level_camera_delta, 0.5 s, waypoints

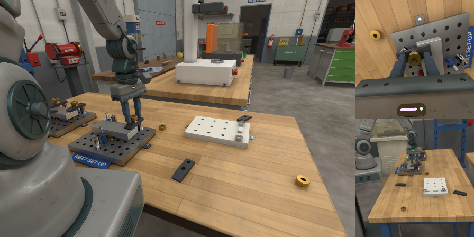R -161 250 537, 0 100 0, -53 0 -85, 38. Base. Camera 342, -1 44 90, 100 3 0

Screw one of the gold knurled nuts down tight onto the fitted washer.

R501499500500373500500 B500500500
